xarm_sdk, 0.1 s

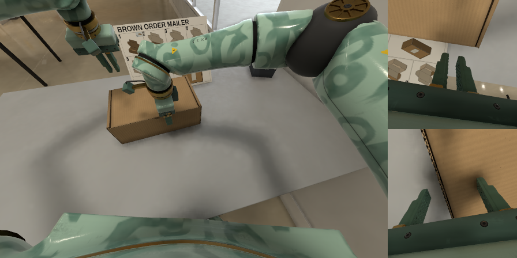R 484 120 115, 20 8 -98, 92 34 22, 77. L 583 304 222, 22 7 -97, -28 96 0, 14. Base. Head 3 56. Camera 174 4 474, 56 3 -83, 5 -100 0
right.set_servo_cartesian([484.0, 119.9, 115.4, 167.5, -0.3, 110.3])
right.set_gripper_position(594)
left.set_servo_cartesian([582.8, 304.3, 221.8, -180.0, 13.5, -163.5])
left.set_gripper_position(108)
base.move(0.0, 0.0, 0.0)
head.move(3.0, 56.1)

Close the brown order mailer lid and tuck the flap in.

right.set_servo_cartesian([483.2, 119.1, 120.5, 167.7, -0.1, 110.4])
right.set_gripper_position(593)
left.set_servo_cartesian([582.9, 304.4, 221.7, -179.9, 13.5, -163.5])
